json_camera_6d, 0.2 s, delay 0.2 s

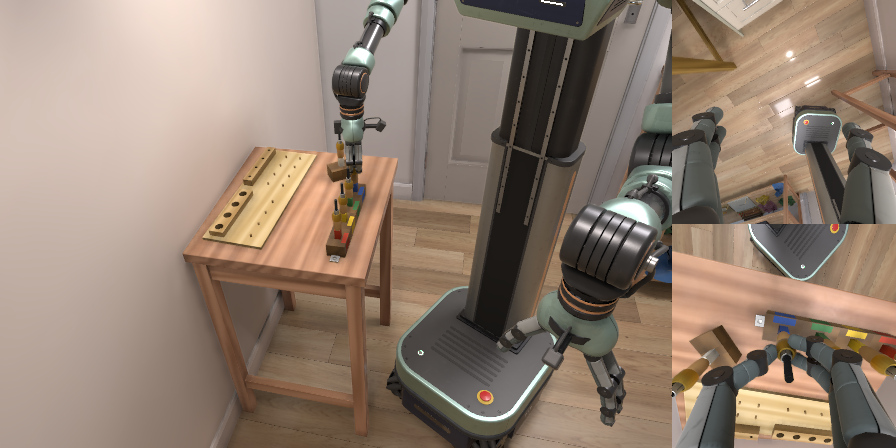R 48 -153 1315, 6 78 62, 1 62 -79, 10, tips 0 -14 144, 12 12 145, -12 14 146. L 292 200 661, 6 76 65, -72 -42 56, 126, tips 0 75 145, 12 -74 147, -12 -74 147. Base. Camera 850, -6 -76 -65
{"right": {"position": [0.048, -0.153, 1.315], "rotation": [0.998, -0.049, -0.031, 0.006, 0.619, -0.785], "gripper": 0.010, "thumb": [0.000, -0.014, 0.144], "index": [0.012, 0.012, 0.145], "middle": [-0.012, 0.014, 0.146]}, "left": {"position": [0.292, 0.200, 0.661], "rotation": [-0.693, 0.499, -0.521, -0.719, -0.417, 0.557], "gripper": 0.126, "thumb": [0.000, 0.075, 0.145], "index": [0.012, -0.074, 0.147], "middle": [-0.012, -0.074, 0.147]}, "base": [0.000, 0.000, 0.000]}

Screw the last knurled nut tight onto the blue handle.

{"right": {"position": [0.049, -0.151, 1.315], "rotation": [0.632, 0.473, -0.614, -0.774, 0.419, -0.474], "gripper": 0.000, "thumb": [0.000, 0.013, 0.129], "index": [0.012, -0.009, 0.136], "middle": [-0.012, -0.009, 0.135]}, "left": {"position": [0.292, 0.200, 0.661], "rotation": [-0.693, 0.499, -0.521, -0.719, -0.417, 0.557], "gripper": 0.126, "thumb": [0.000, 0.075, 0.145], "index": [0.012, -0.074, 0.147], "middle": [-0.012, -0.074, 0.147]}, "base": [0.000, 0.000, 0.000]}
